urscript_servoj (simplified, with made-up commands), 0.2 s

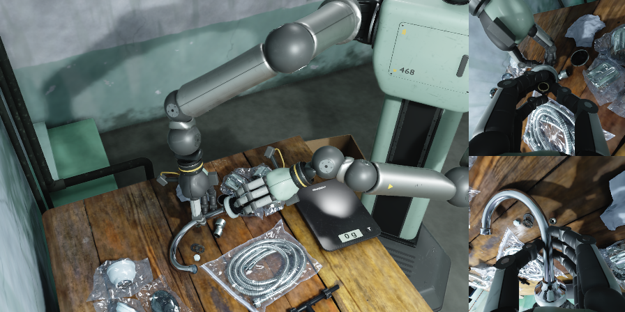R joints 108 2 129 89 63 12 -16, 544 -423 69, 11 22 -97, -94 -30 -17, 11, tips 0 -15 144, 23 10 146, 0 14 146, -23 11 146. L joints 31 -10 -53 87 -30 -50 71, 500 -329 120, 39 -73 -56, -74 12 -66, 22, tips 0 15 144, 23 -7 143, 0 -24 147, -23 -3 142. Torso joints 682. Camera 1275 13 1111, -65 -31 -70, -42 91 -1
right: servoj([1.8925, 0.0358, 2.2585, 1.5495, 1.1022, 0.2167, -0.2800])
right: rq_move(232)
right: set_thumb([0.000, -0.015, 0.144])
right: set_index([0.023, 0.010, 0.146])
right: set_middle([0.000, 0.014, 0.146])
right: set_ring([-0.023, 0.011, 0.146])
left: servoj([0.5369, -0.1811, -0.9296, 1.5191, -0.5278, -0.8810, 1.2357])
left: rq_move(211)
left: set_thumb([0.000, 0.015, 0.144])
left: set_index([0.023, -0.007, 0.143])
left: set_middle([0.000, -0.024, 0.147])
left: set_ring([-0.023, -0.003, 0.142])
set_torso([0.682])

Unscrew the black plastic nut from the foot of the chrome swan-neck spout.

right: servoj([1.8922, 0.0431, 2.2595, 1.5378, 1.1089, 0.2311, -0.2745])
right: rq_move(255)
right: set_thumb([0.000, 0.003, 0.136])
right: set_index([0.023, 0.006, 0.144])
right: set_middle([0.000, -0.008, 0.134])
right: set_ring([-0.023, -0.005, 0.137])
left: servoj([0.5460, -0.1870, -0.9289, 1.5147, -0.5440, -0.8869, 1.5992])
left: rq_move(241)
left: set_thumb([0.000, -0.006, 0.134])
left: set_index([0.023, -0.003, 0.141])
left: set_middle([0.000, 0.004, 0.138])
left: set_ring([-0.023, -0.004, 0.142])
